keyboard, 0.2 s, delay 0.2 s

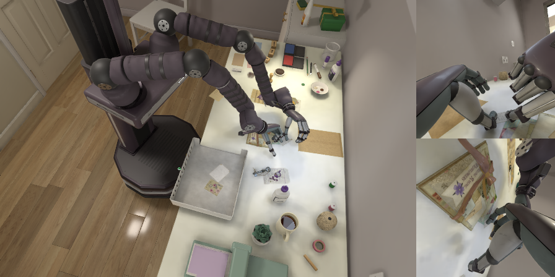R 343 1106 686, 55 67 -51, 48 25 84, 64, tips 15 -13 139, 13 97 140, 7 35 80, -9 32 70, -22 31 63. L 421 1097 725, -10 60 -79, -55 63 55, 52, tips 13 -8 137, 21 -75 141, 4 -75 141, -12 -75 136, -28 -77 121. Camera 1131, 0 83 55, 100 0 0

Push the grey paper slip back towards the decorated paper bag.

R> index 1 0 1 L> d2 s6 z8 thumb 1 0 0
